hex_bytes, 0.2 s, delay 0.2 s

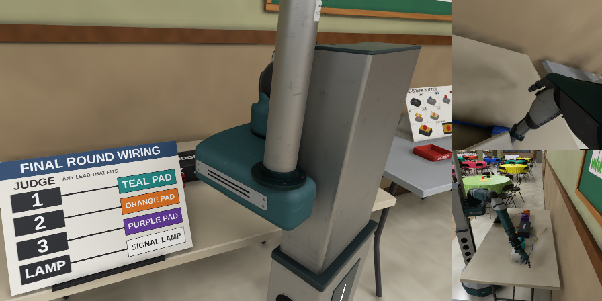R 317 539 1284, -10 99 4, 43 0 90, 72, tips 15 -13 123, 15 105 124, 7 43 74. Base. Camera 583, 2 41 91, 100 -4 0

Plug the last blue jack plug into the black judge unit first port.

7F87F0834800800800414800800800800800800800800800800800800
